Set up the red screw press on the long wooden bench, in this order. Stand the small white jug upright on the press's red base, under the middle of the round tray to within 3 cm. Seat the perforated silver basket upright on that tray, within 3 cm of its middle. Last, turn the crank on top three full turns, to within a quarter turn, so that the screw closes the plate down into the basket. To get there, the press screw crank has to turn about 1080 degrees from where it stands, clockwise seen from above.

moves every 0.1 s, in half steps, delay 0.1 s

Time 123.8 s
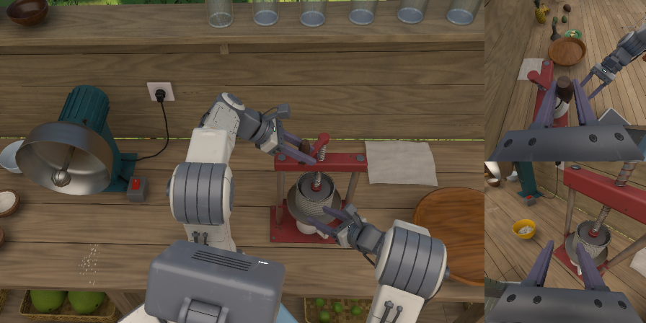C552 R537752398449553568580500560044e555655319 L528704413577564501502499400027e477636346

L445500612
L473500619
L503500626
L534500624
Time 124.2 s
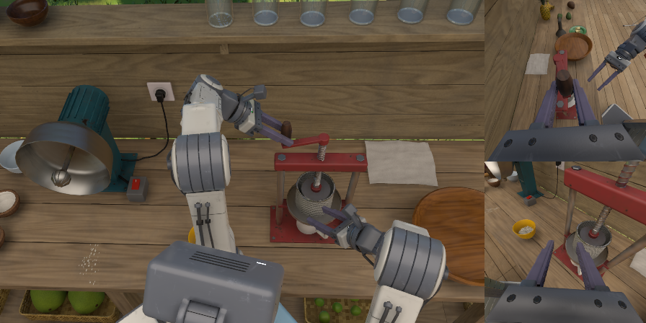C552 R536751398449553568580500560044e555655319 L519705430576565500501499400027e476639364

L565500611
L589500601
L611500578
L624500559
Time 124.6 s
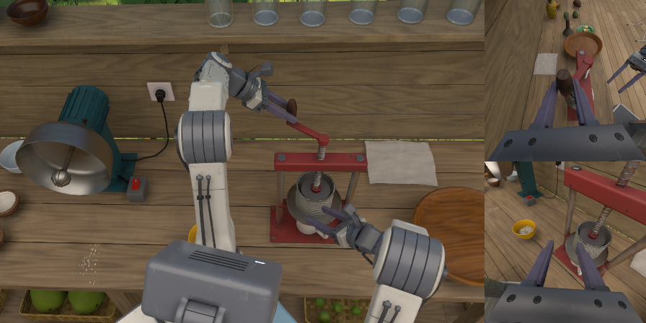C552 R537751398449553568580500560044e555655319 L526705447576565502502500400027e477643375

L620498535
L603498516
L567496505
hold
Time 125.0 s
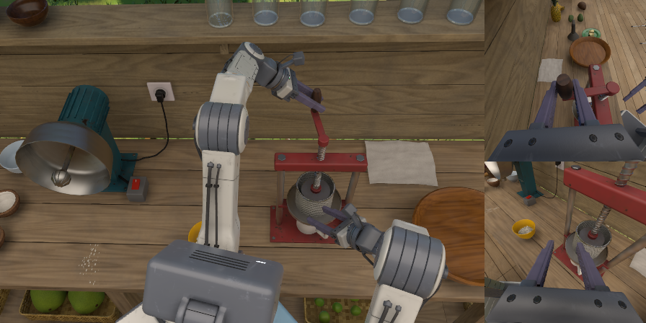C552 R537752398449553568580500560044e555655319 L546706455576565502502500400027e485647383

hold
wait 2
L502500499500500500500
hold
hold
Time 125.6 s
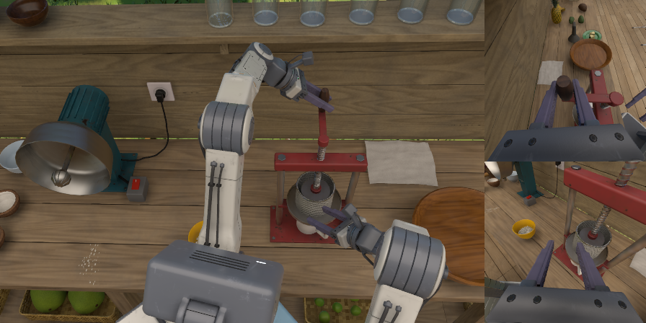C552 R537752398449553568580500560044e555655319 L549706455576564503503500400027e485647383

hold
L500500500500500500500
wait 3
L500500500500500500529
hold
hold
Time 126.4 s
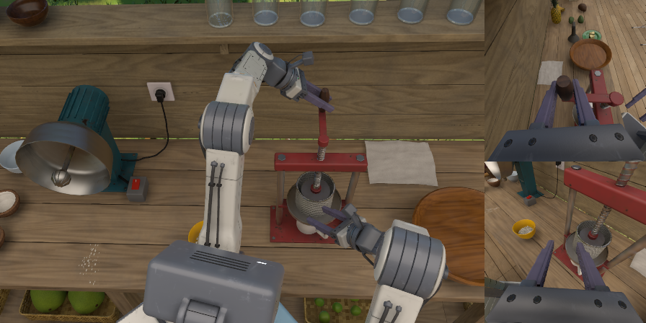C552 R537752398449553568580500560044e555655319 L549706455576564502503500400048e485647383

hold
L497496499500498500500
L489484499500494500500
L477470500
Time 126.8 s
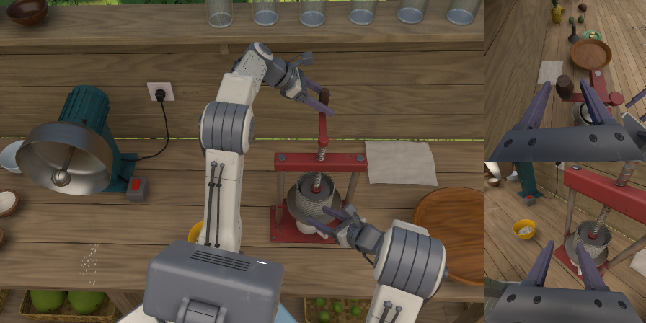C552 R537752398449553568580500560044e555655319 L548706455576564503505500400056e485647382

L457454498
L439444495
L427438495
L427440495
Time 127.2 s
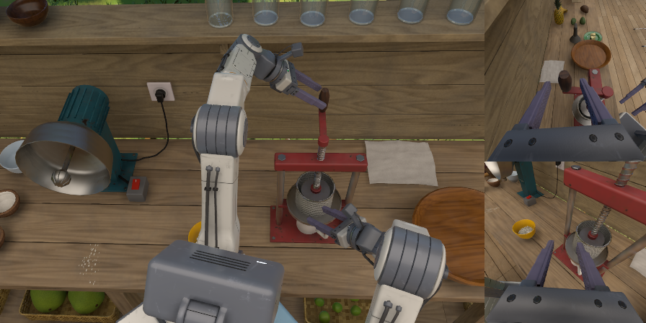C552 R537752398449553568580500560044e555655319 L538696454576564505506500400056e481645379

L440450497
L456464496
L476480498
hold
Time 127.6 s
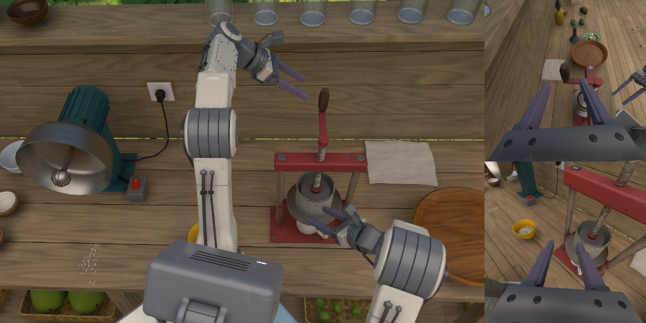C552 R537752398449553568580500560044e555655319 L530689454576564505506500400056e478644377

hold
hold
hold
hold
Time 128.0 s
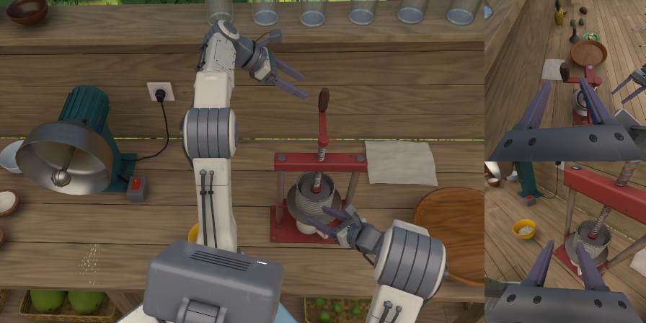C552 R537752398449553568580500560044e555655319 L529689454576564504506500400056e478644377

hold
hold
hold
hold
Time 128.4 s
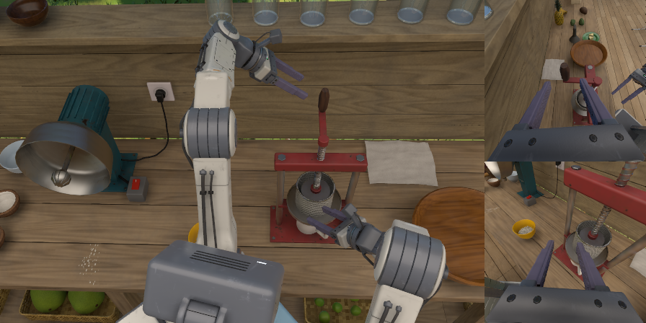C552 R537752398449553568580500560044e555655319 L529689454576564505506500400056e478644377

done
